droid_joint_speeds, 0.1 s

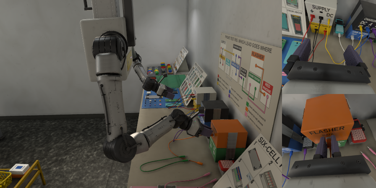R joints 2 28 -42 111 -33 -54 -115, 462 -161 138, 90 0 -44, 0 -100 0, 15. L joints -3 62 -60 131 -46 -62 -83, 323 277 167, 90 -1 -43, -1 -100 0, 94. Torso joints 527. Base. Camera 219 -995 681, -8 93 -37, 100 6 -6

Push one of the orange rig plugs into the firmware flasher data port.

[0.03, -0.01, 0.00, -0.04, -0.01, 0.02, 0.00, 1.00, -0.01, 0.00, 0.00, 0.00, -0.01, 0.00, 0.00, 0.01, 0.000, 0.000, 0.000, 0.00]
